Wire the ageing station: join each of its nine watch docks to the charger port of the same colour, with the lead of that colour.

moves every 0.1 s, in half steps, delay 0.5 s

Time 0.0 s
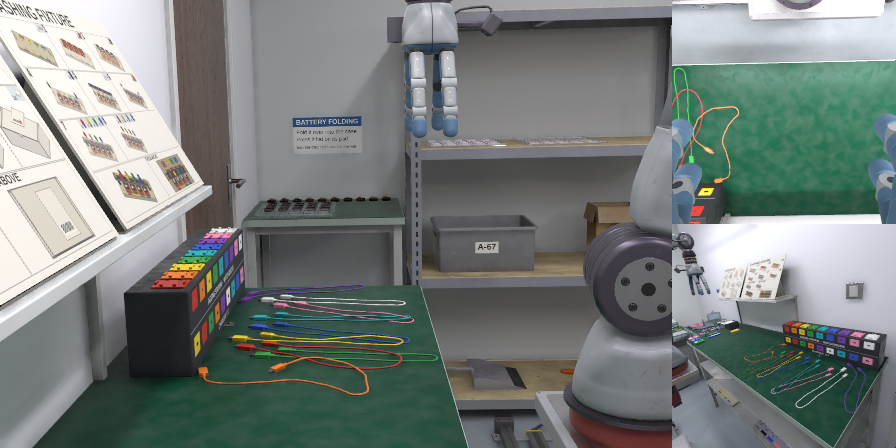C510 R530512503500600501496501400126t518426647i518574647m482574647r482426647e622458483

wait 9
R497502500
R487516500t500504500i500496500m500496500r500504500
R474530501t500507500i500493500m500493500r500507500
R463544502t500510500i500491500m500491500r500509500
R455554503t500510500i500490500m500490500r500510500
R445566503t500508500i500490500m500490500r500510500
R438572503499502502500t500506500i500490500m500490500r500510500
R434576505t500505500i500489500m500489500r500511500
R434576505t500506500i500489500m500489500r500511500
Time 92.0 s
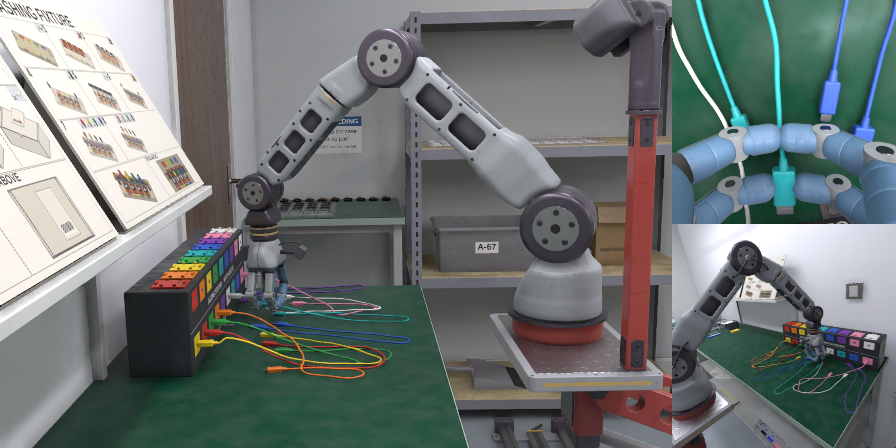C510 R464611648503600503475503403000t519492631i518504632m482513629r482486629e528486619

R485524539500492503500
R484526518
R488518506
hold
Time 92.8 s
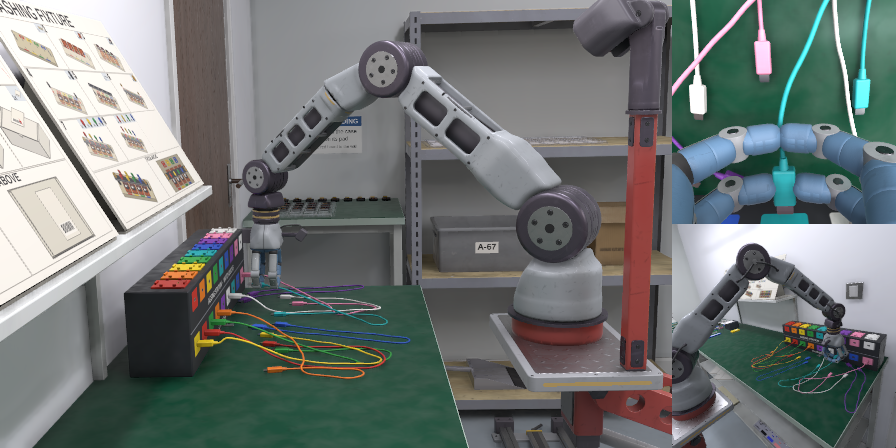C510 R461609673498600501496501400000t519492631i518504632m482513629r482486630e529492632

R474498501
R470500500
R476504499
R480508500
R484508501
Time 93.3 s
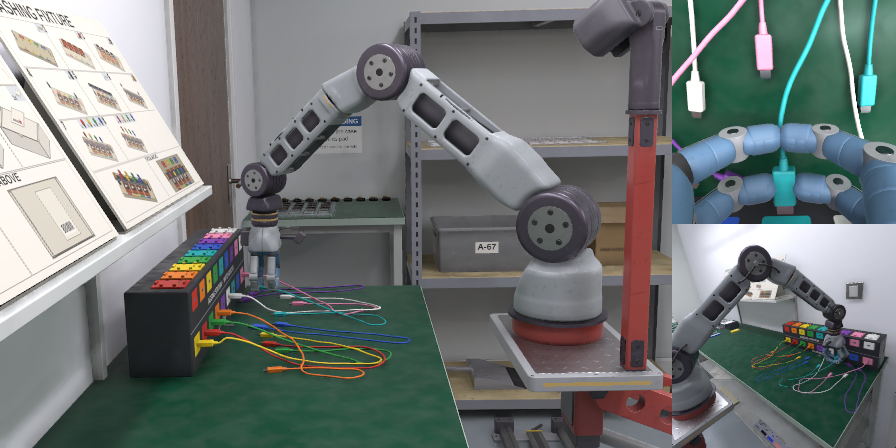C510 R461610673498600501495501400000t519492631i518504632m482513629r482486630e528493632

R490506500
R494500501
R494496501
R494494501m500474481
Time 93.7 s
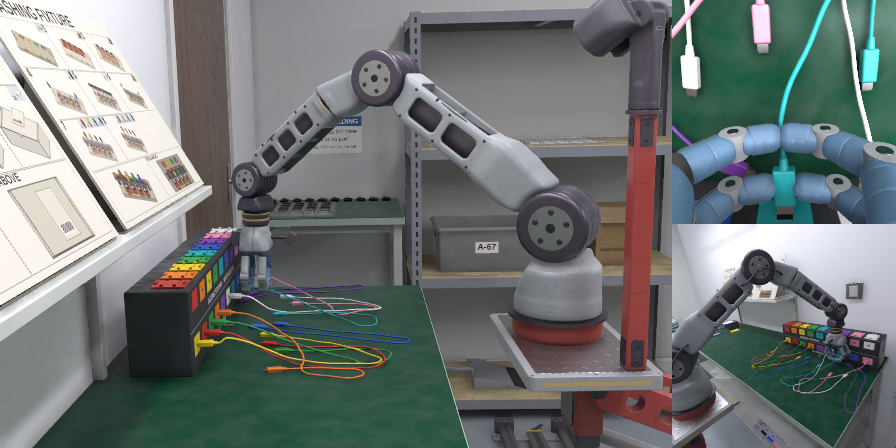C510 R455610673498600501495501400000t519492631i518504632m482513629r482486630e525496632

R496492499
R494492501
R490494500
R484496501
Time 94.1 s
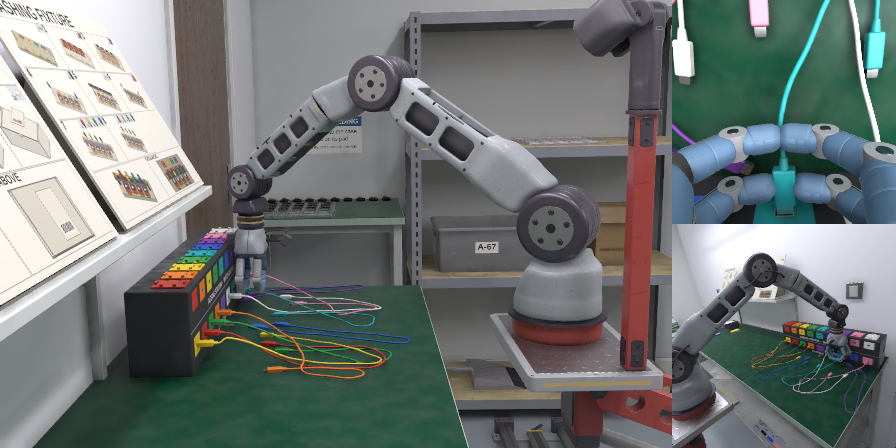C510 R453611674498600501495501400000t519492631i518504632m482513629r482486630e524498632

R480496500
R478498499
R483498499
hold
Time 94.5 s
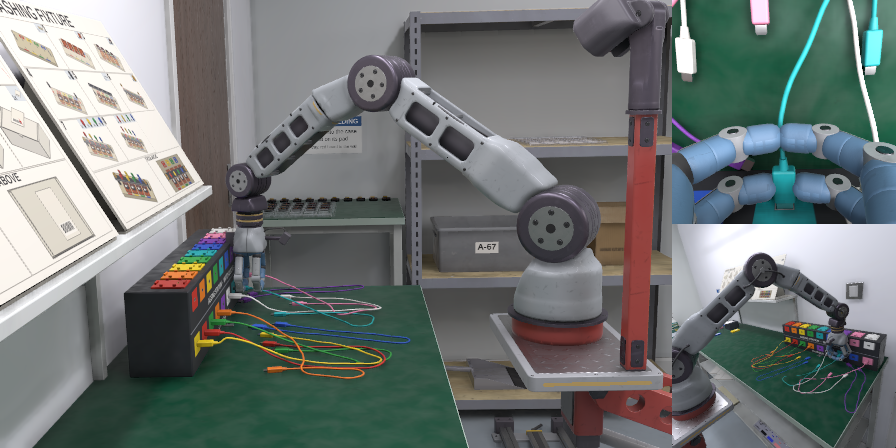C510 R453610674498600501495501400000t519492631i518504632m482513630r482486630e523498632

hold
R493496500t500517486i500474477m500476483r500524483
R498496499t500506493i500489489m500487492r500513492
R500496500500500500500t500493499i500509497m500501499r500499499
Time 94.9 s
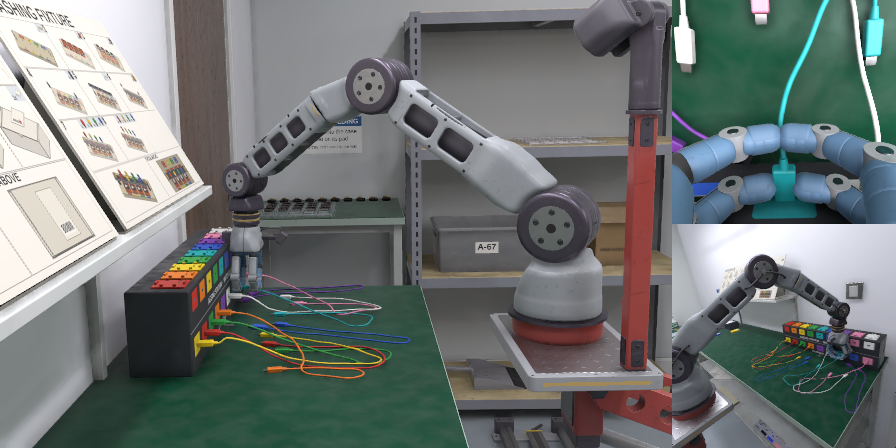C510 R451610674499600501495501400000t519492631i518504632m482513630r482486630e522500633

Rt500489500i500516499m500507501r500494501
R498498499t500487501i500518501m500508501r500493501
Rt500494501i500511502
Ri500504500m500502500r500498500
R500498500
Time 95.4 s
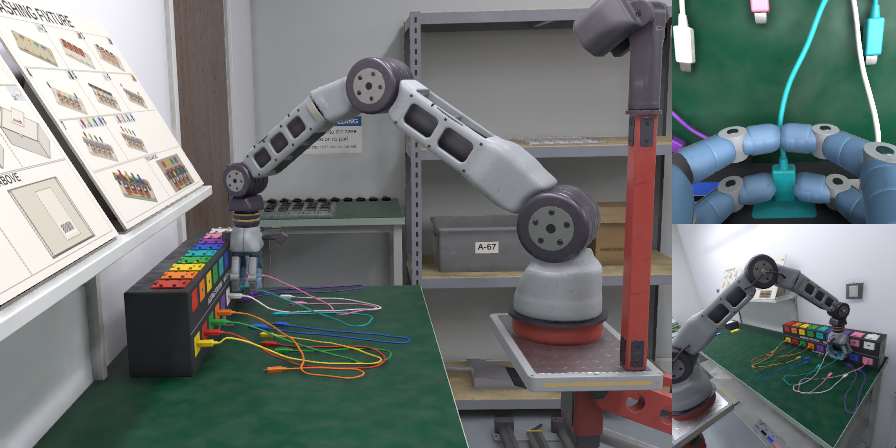C510 R451610674498600501495501400000t519491631i518504632m482513630r482486630e523499632

R504488501
R512478504
R523472515
R531474529500498500500
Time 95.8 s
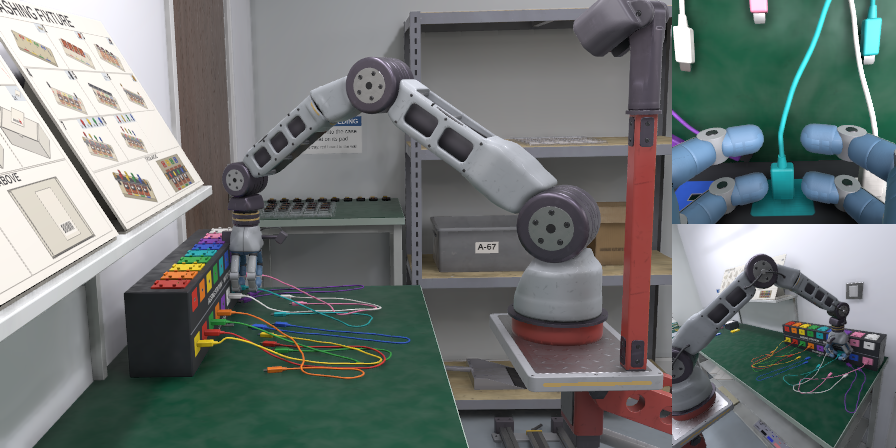C510 R451609674498600501495501400025t519479631i518520631m482520631r482480631e523499632

R539478547498496499500
R542488560500492497500
R547496571500490497500
R547500574500490497500
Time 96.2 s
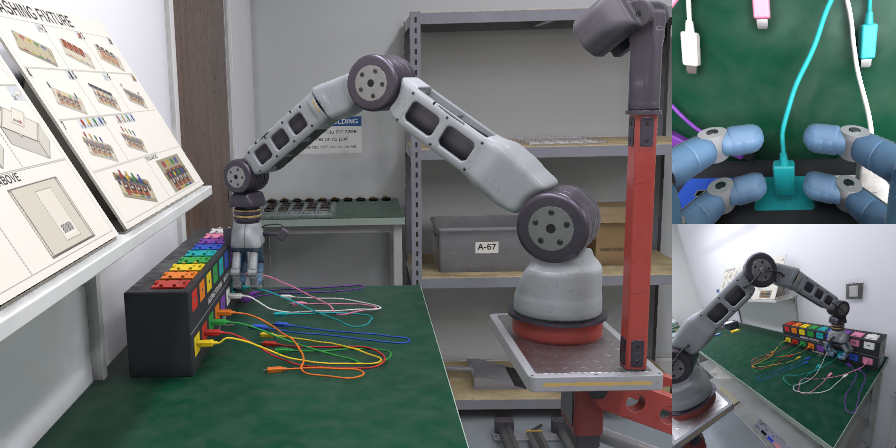C510 R452607674498600501495501400025t519480631i518520630m482520630r482480631e524497632

R544500568500492500500
R536500558500492500500
R530500546
R523502535501498498500
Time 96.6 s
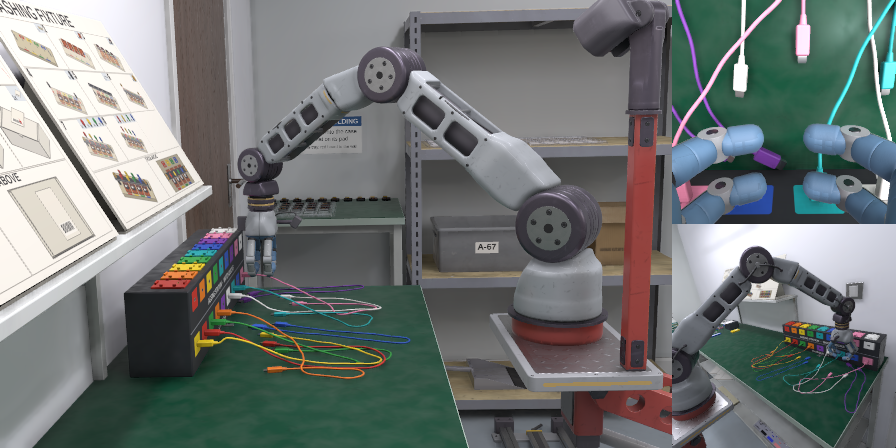C510 R460602683499600501498500400025t519480631i518520630m482520630r482480631e529494636

R513500520501498498500
R504500508
hold
hold
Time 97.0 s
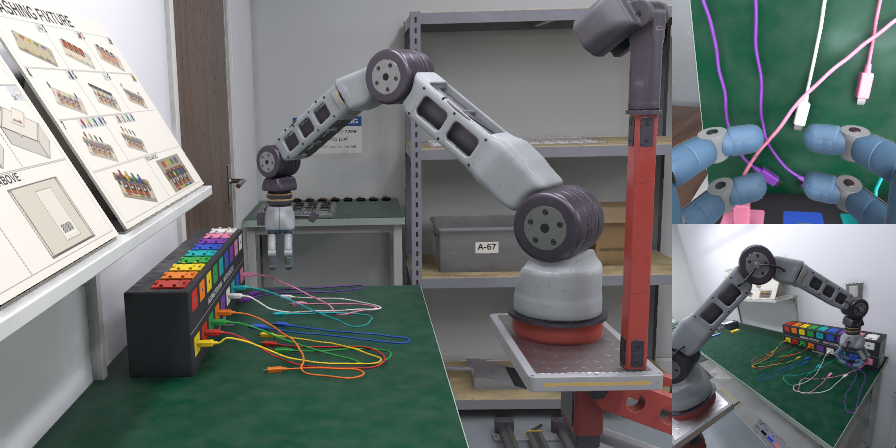C510 R469602697499600500505500400025t519480631i518520630m482520630r482480631e534495643

R516506499t500504499i500497500m500497500r500504500
R534514501500498500500i500497499m500497499r500503499
R547522501500496500500t500507497i500491496m500491496r500509496
R550534500500494500500t500501500i500498500m500498500r500501500
